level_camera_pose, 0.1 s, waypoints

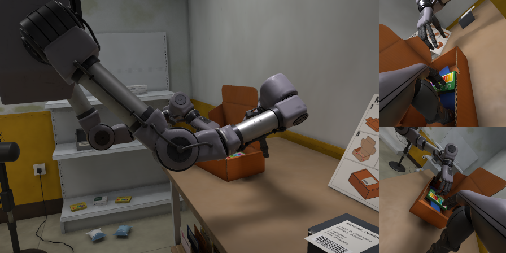R 187 267 928, 8 98 18, -35 -14 93, 96, tips 15 -12 123, 26 106 124, 5 105 125, -16 106 122, -40 102 103. L 68 335 1112, 19 98 0, -82 16 54, 60, tips 15 -9 124, 24 -84 126, 5 -84 125, -14 -85 122, -36 -85 109. Base. Camera 387, -1 21 98, 100 5 0
R547567482508598518465486593096t500500500i500500500m500500500r500500500l500500500 L517584528519598500418516554060t500500500i500500500m500500500r500500500l500500500 B500500500

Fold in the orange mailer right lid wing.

R545567483509598519460486591096t500500501i500499501m500503499l499500499 L516586528517599501417514555059t499500500i500503500
